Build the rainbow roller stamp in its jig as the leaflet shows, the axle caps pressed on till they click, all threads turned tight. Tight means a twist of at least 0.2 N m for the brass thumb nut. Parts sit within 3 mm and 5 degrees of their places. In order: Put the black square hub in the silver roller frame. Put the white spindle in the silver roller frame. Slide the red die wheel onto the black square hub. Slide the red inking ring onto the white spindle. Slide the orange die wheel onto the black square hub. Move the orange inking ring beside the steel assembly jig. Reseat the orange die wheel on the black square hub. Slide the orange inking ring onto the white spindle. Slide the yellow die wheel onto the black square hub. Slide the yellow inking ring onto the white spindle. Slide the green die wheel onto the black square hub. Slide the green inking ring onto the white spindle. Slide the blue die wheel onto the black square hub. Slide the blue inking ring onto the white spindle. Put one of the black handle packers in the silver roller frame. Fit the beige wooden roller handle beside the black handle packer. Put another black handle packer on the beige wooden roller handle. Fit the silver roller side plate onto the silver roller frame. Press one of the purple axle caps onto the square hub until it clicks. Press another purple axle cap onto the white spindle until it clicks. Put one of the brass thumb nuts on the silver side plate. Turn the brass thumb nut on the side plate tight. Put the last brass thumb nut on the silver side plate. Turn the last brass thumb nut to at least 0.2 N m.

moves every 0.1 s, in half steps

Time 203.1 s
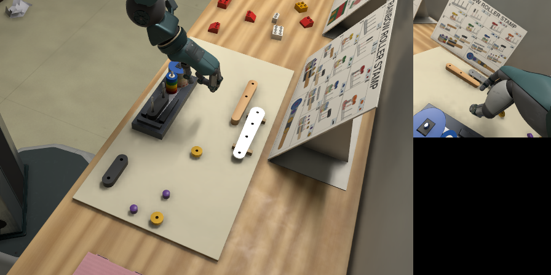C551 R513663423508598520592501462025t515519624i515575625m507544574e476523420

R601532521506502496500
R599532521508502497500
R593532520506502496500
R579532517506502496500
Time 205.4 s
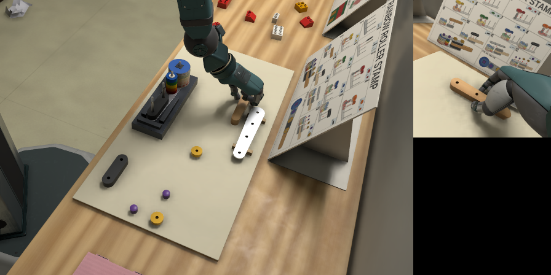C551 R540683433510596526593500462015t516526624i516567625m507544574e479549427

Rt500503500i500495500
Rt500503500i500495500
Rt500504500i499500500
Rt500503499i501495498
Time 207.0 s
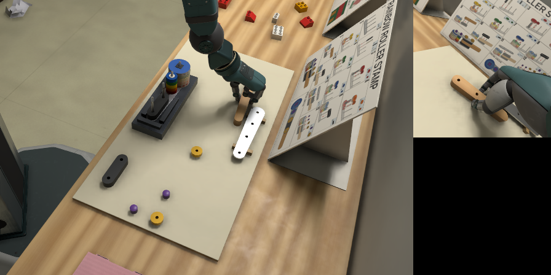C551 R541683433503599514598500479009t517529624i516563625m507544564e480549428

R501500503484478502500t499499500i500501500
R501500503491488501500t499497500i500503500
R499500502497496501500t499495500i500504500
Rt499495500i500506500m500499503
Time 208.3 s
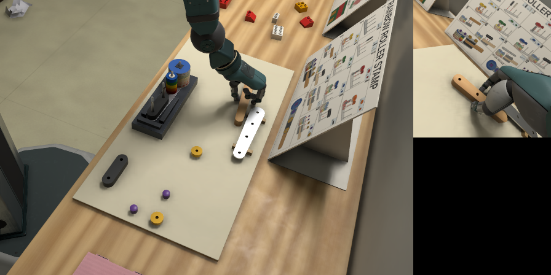C551 R541683433502599513598500481014t515526624i515568625m506543574e480548429

R498500499512516498500i500495500
R501500498507510499500t500504500i500495500
R500500500503504499500t500504500i500495500
Rt500501499i500498499
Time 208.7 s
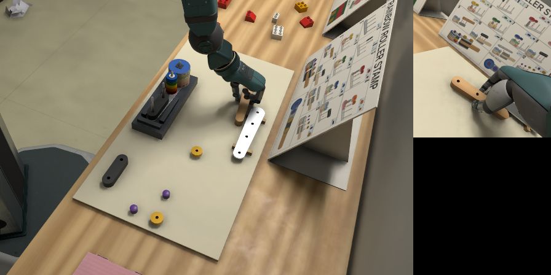C551 R541683433504598517597500475010t515529625i515565626m506543574e480549428

Rt501506498i501494498m500500499
Rt502511497i502489497m500500497
Rt502513497i502488497
Rm500500497
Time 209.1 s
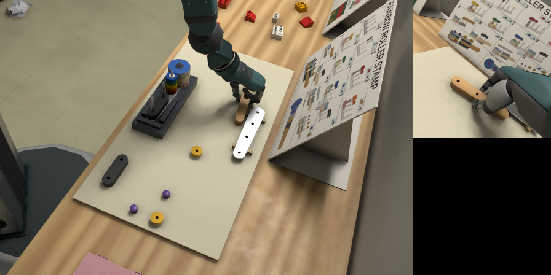C551 R541683433504598517597500475008t515530624i516564625m506543572e480549428

Ri502488496m500500497
Rm500500497
Rm500500497
hold
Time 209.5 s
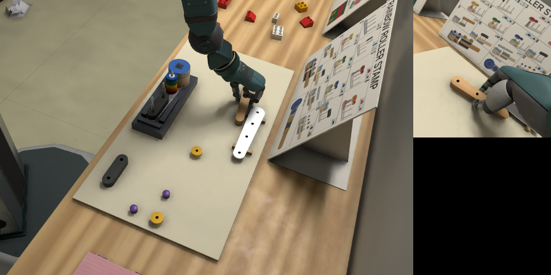C551 R541683433504598517597500475009t515530624i516563625m506543568e480549428

R500500500495492502500t501513496m500500497
R502500501490486503500t501510497i501491497
R501498503488484502500t500503499i500497499m500500501
R501498503488484502500t500499500i500501500
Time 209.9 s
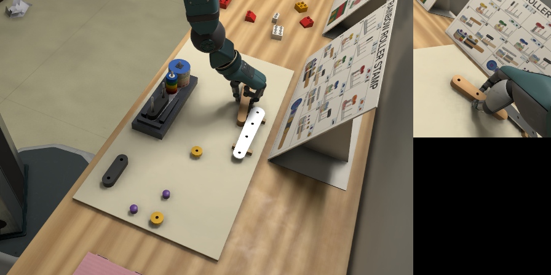C551 R541683433501599511599500484010t515529624i516564625m506543567e480548429

R499500502493490501500t500497500i500503500
R500500500t500496500i501504500
Ri500503500
Rt500497500m500500502
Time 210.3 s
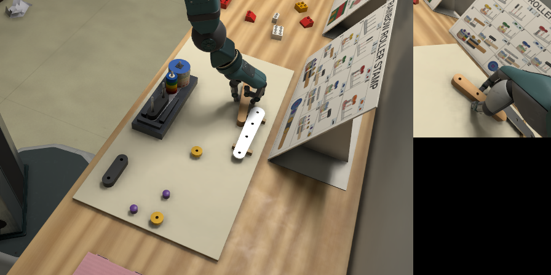C551 R541683433501600509599500487015t515525624i516568625m506543568e480548429

Ri499501500m500500504
Rm500500505
Rm500500502
Ri500501500m500500502
Rt500504500i500496500m500500502
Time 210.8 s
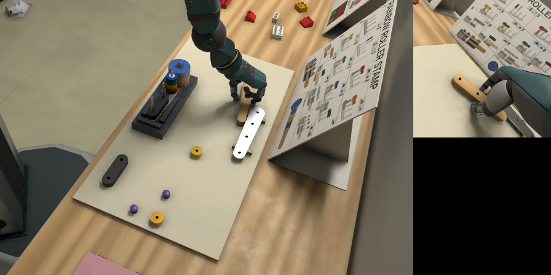C551 R541683433501600509599500487017t515524624i515569625m506543572e480548429

R502500501
Rt500504500
Rt500504500i500496500
R500498500t500499500i500496500
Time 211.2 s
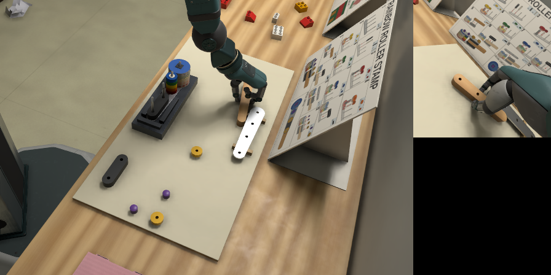C551 R541683433501600509599501487011t515528624i515565625m507543574e480548429

Ri500498500
Rt500505499i500496499
Rt501511498i501493498m500500497
Rt501515496i501489496
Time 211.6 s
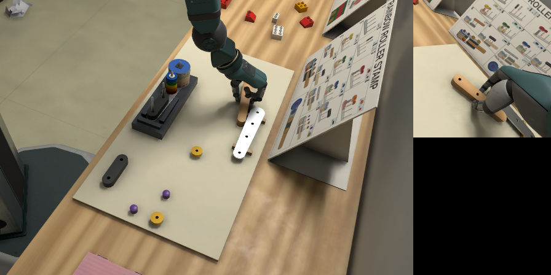C551 R541683433501600509599500487009t515529624i515563625m507543572e480548429

Ri502489496m500500497
Ri502488496m500500497
R500498500m500500497
R500488500m500500497
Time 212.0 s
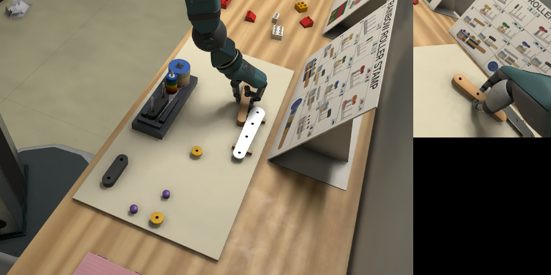C551 R541682433501600509599501487008t515530624i515563625m507543569e480548429

R500476500m500500497
R498456499
R493440497m500500497
R470440488
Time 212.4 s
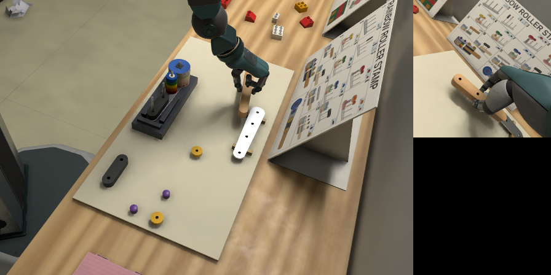C551 R539672432501600508599500487008t515530624i515564625m507543565e480539429

R448450479498502499500
R427464468497504501500t501512497m500501498
R414474461499506502500
R409480459499508502500
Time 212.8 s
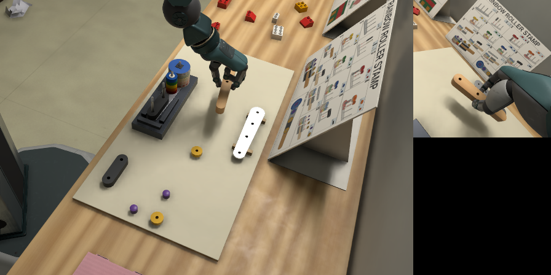C551 R523665425501600507599500483009t515530624i515563625m507544563e478527425

R408480461499508502500
R409480459497510501500
R409480459497510501500
R409480459497512501500
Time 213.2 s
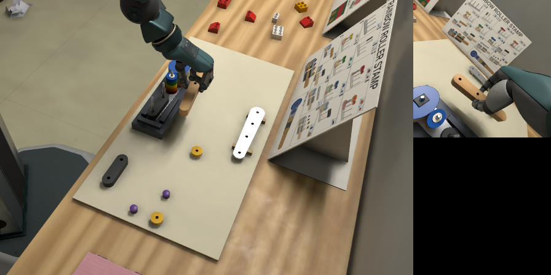C551 R504660417502600506597500476009t515530624i515563625m507544563e475520418

R409482459499512502500
R416482462499512502500
R427484466499512502500
R448490475499508502500
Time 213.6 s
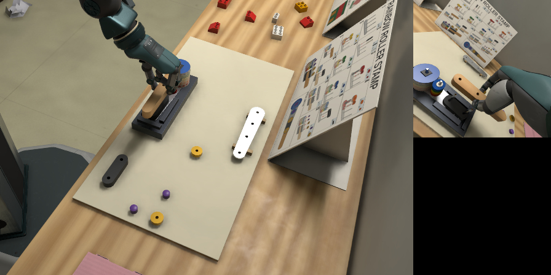C551 R487656410502600505594500467009t515530624i515563625m507544563e473517410

R468494483497506501500
R486496492
hold
hold
R501500498
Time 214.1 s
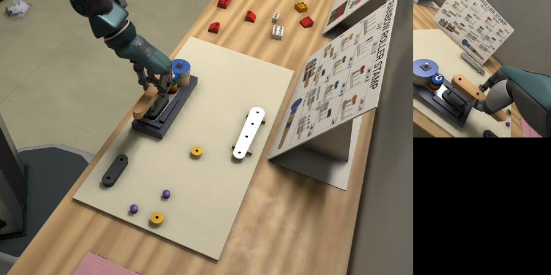C551 R484656408501600504594500466009t515530624i515563625m507544563e472517407

R501500498500500500500
hold
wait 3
R497502501
R497504501
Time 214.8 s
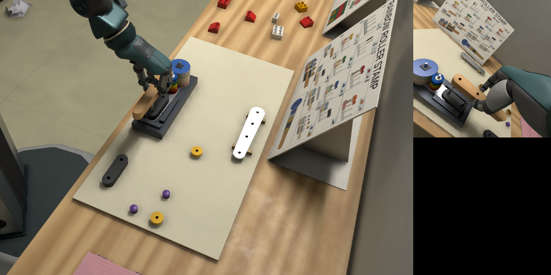C551 R484656408501600504594500466009t515530624i515563625m507544563e472517407

R495508502
R493510501
R493510501
R496508500
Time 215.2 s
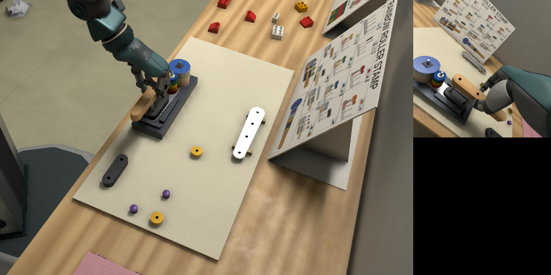C551 R482658409501600504594500466009t515530624i515563625m507544563e473519407

R497510501
R497512501
R500510500
R500510500
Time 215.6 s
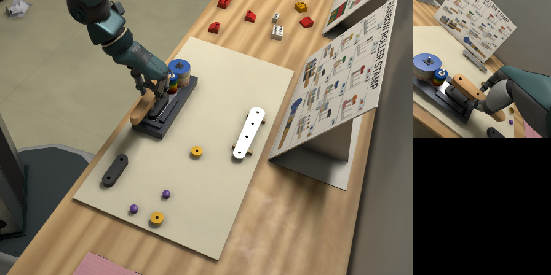C551 R482660409501600504594500466009t515530624i515563625m507544563e473522407

R500508500
hold
hold
hold
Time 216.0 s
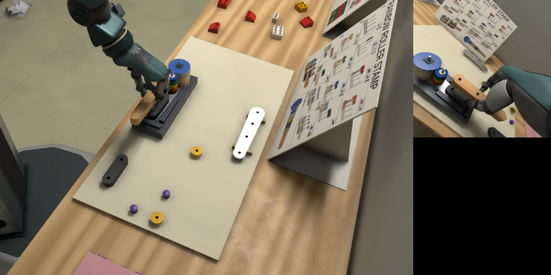C551 R482661409501600504594500466009t515530624i515563625m507544563e474523407

R500508500
R500518500
R500526500
R501530498
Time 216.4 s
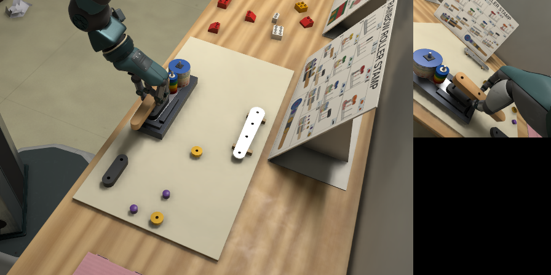C551 R482665409502600504594500466009t515530624i515563625m507544563e474526407

R500536500
R500536500t500510498i501491498
R500528500t500501500i500499500
R498518499t499495501i499508502
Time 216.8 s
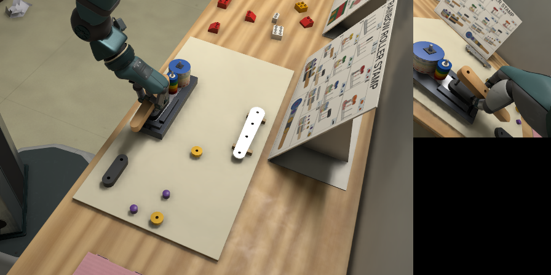C551 R483670408502600504594499466004t515532624i516558624m507545561e475532406

R497518501t500493500i499510501
Rt500493500i500509501
R494514504t500493500i500507500m500497505
Ri500504501m499498511
